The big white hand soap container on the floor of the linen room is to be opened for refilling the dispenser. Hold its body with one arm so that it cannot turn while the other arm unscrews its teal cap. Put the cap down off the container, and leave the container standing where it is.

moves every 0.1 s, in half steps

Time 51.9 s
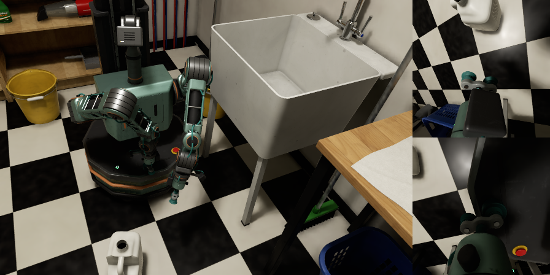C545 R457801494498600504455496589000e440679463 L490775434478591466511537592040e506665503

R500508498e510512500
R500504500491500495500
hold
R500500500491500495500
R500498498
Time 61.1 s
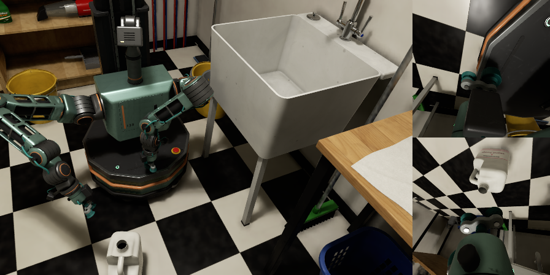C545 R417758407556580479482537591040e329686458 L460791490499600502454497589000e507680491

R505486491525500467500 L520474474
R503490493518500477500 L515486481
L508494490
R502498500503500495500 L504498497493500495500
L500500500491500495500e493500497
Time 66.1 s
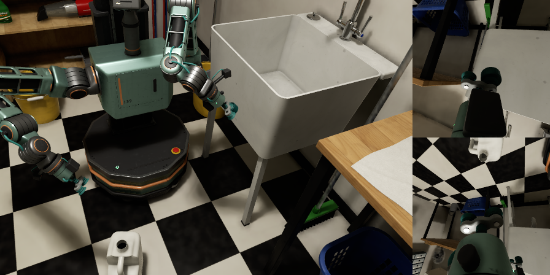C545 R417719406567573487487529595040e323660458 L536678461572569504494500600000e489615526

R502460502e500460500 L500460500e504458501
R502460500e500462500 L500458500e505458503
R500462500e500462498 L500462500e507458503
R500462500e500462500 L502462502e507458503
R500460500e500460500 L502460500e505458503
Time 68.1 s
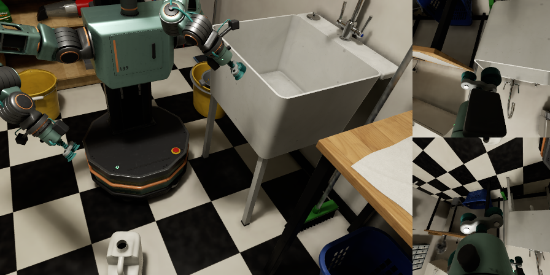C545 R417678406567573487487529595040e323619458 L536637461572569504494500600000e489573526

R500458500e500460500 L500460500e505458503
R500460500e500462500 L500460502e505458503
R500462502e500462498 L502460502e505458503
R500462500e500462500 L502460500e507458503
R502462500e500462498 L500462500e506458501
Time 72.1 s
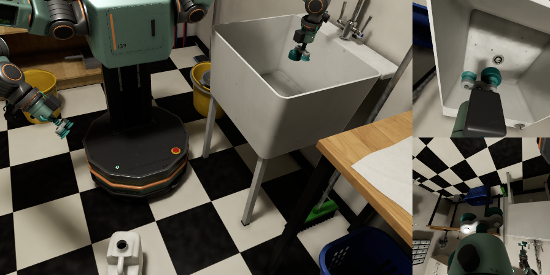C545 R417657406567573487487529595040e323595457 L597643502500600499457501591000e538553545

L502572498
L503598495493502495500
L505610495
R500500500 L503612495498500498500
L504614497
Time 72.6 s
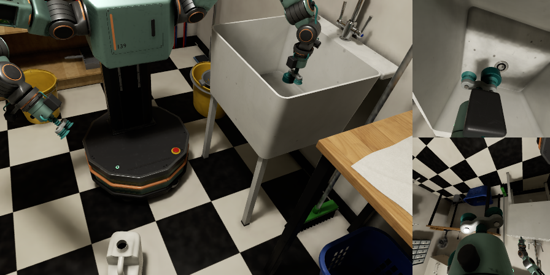C545 R417657406567573487487529595040e323595457 L598669501500600500458500591000e548561538

L503612495496500499500
L503612495e555560478
L503614495e555566478
L504612497e549568477
L503612495e545572476
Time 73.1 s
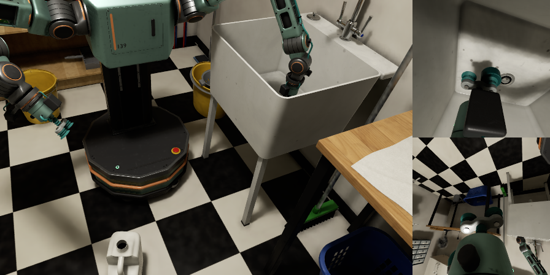C545 R417657406567573487487529595040e323595457 L598699500500600500458500591000e561578528

L501610496e541576477
L501604496e535576480
L502590498
L502574498
L502552498
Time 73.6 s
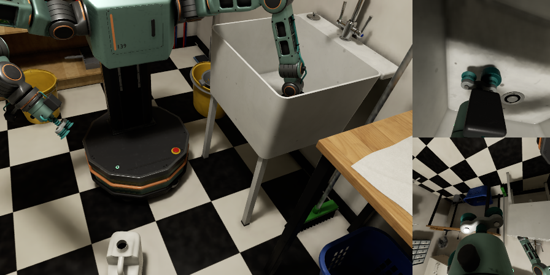C545 R417657406567573487487529595040e323596458 L598723500500600500458500591000e569598521

L502534498
L502524500
L500518500
L500518500
L502514498
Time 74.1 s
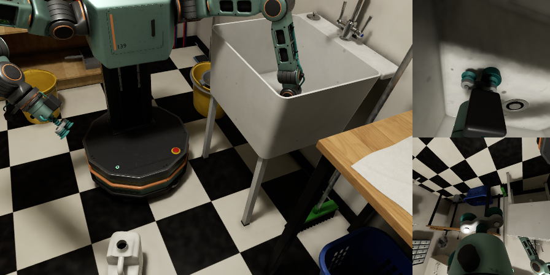C545 R417657406567573487487529595040e323595458 L598729500500600500458500591000e570604519

L502508500
hold
L500502500
hold
L500504500
L500508500
L500512500
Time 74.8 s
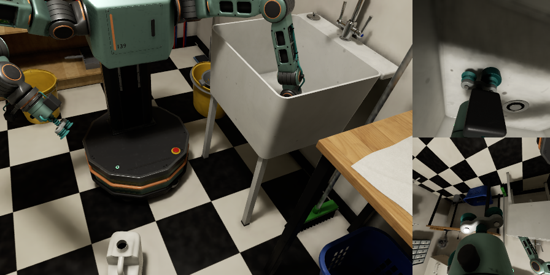C545 R417657406567573487487529595040e323595458 L599730500500600500458499591000e570605519

L500514500
hold
hold
L500506500493500497530
L500502500
L500498500
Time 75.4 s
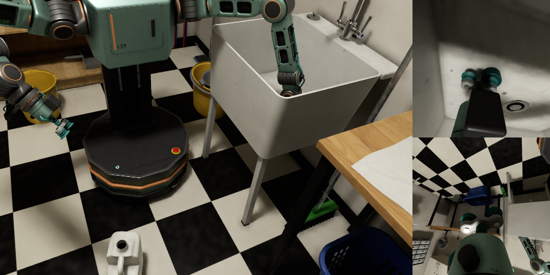C545 R417657406567573487487529595040e323596457 L599730500500600500458500591040e570605519

L500496500
L500488500
L500478500
L500458502
L498438502
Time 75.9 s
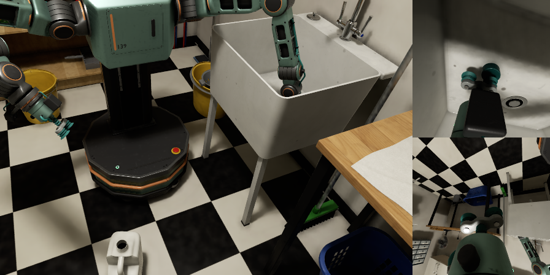C545 R418657406567573487487529595040e323595458 L599723500501600498458503591040e569600521

L498416502e482430527
L499402504e477420532
L497392507e470416536
L497388507
L497384505
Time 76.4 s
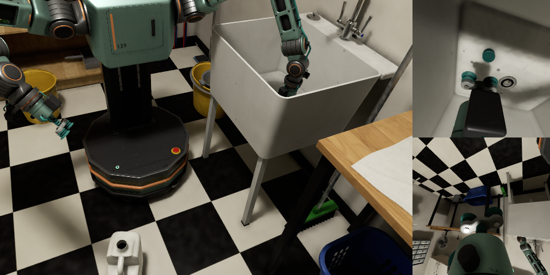C545 R417657406567573487487529595040e323595457 L598696501501600497458503591040e563580529

L497382505
L497386507
L497384507
L495388509e450442541
L495392509
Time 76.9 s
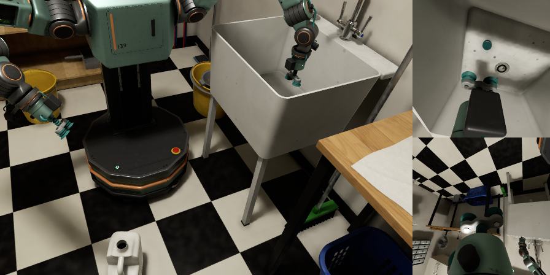C545 R417657406567573487487529595040e323595457 L597666502501600497458503591040e549562539

L497402509500500500500
L497420509
L497442507
L497464505
L498484502
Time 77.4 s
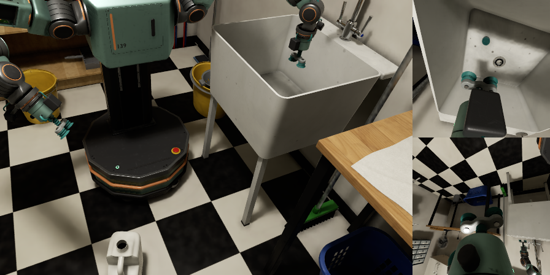C545 R417657406567573487487529595040e323595457 L596650504501600497458503591040e540554545

hold
hold
hold
hold
hold
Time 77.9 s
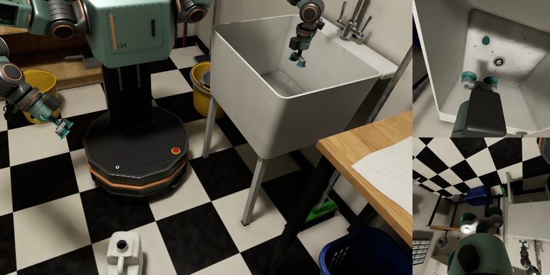C545 R417657406567573487487529595040e323595457 L596650504501600497458503591040e540553545

hold
hold
hold
hold
hold
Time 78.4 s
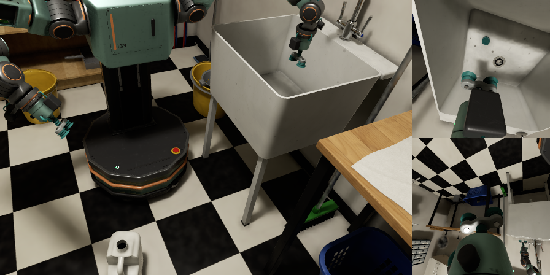C545 R417657406567573487487529595040e323595457 L596650504501600497458503591040e540553545

done
